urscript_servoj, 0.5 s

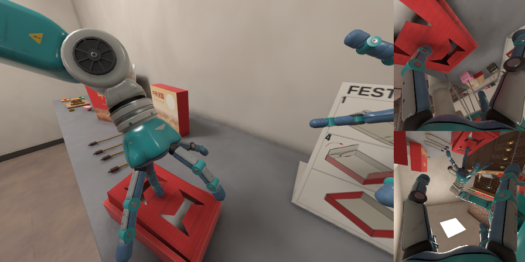R joints -18 42 12 139 -68 60 72, 279 -216 259, 30 94 -17, -74 34 57, 126, tips 0 -73 123, 92 0 112, 0 73 123, -92 0 113. L joints 83 34 -94 106 -70 46 37, 307 -9 120, -33 -43 -84, 80 -60 -1, 126, tips 0 97 106, 68 0 123, 0 -98 106, -68 0 123. Torso joints 554. Base. Head -8 29. Camera 166 -13 314, 86 -12 -49, -14 -99 0
servoj([-0.3074, 0.7403, 0.2051, 2.4200, -1.1881, 1.0459, 1.2540]) # right
rq_move(0) # right
set_thumb([0.000, -0.073, 0.123]) # right
set_index([0.092, 0.000, 0.112]) # right
set_middle([0.000, 0.073, 0.123]) # right
set_ring([-0.092, 0.000, 0.113]) # right
servoj([1.4416, 0.5954, -1.6328, 1.8431, -1.2266, 0.8035, 0.6495]) # left
rq_move(0) # left
set_thumb([0.000, 0.097, 0.106]) # left
set_index([0.068, 0.000, 0.123]) # left
set_middle([0.000, -0.098, 0.106]) # left
set_ring([-0.068, 0.000, 0.123]) # left
set_torso([0.554])
set_base([0.000, 0.000, 0.0000])
set_head([-0.1379, 0.5115])

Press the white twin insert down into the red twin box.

set_thumb([0.000, -0.072, 0.123]) # right
set_index([0.096, 0.000, 0.108]) # right
set_ring([-0.095, 0.000, 0.110]) # right
servoj([1.3754, 0.5504, -1.6749, 1.7821, -1.2760, 0.7642, 0.6167]) # left
set_thumb([0.000, 0.098, 0.105]) # left
set_middle([0.000, -0.098, 0.107]) # left
set_base([0.000, 0.000, 0.0005])
